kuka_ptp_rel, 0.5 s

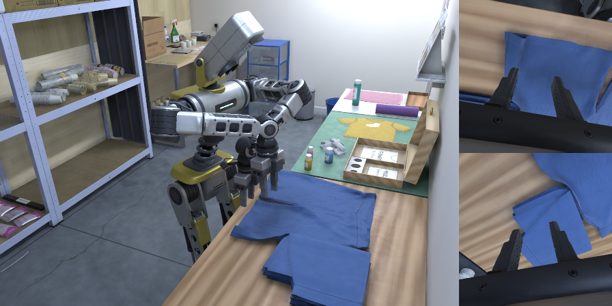R joints 116 42 -114 105 -77 77 -122, 451 -179 260, 9 -1 -100, 0 100 -1, 40. L joints 102 -11 -114 95 101 -63 113, 304 -110 132, 0 1 -100, -21 98 1, 48. Torso joints 464. Base. Camera 1065 -1020 893, -61 66 -44, 74 67 -3

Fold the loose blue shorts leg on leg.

L: PTP_REL {A1 -16.83, A2 -9.62, A3 2.53, A4 -19.45, A5 -9.89, A6 -6.75, A7 0.08}
